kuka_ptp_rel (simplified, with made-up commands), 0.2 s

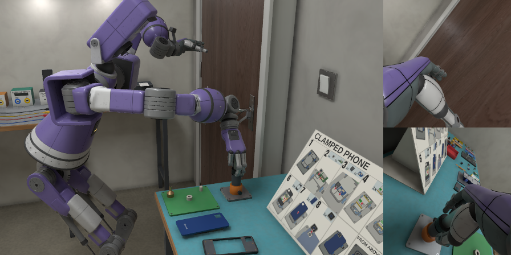R joints 125 22 -107 76 68 -99 127, 613 -172 100, 0 0 -100, 30 -96 0, 46, tips 15 16 125, 24 77 126, 6 77 125, -10 41 61. L joints 18 142 38 143 -114 110 22, 443 297 447, 94 27 -22, 25 -96 -10, 96, tips 15 12 123, 21 -106 124, 4 -106 125, -13 -107 122. Torso joints 380. Base. Camera 612 -1295 664, -13 93 -35, 99 14 0

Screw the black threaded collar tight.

R: PTP_REL {A1 2.87, A2 7.63, A3 -2.50, A4 11.93, A5 -6.02, A6 12.06, A7 -14.77}
R: GRIP(46.2)
R: SET_ring({ring_x 0.0, ring_y -0.6, ring_z 3.4})
L: PTP_REL {A1 0.25, A2 -0.07, A3 0.06, A4 -0.07, A5 0.07, A6 -0.02, A7 -0.25}
SET_torso({t1 -1.1})
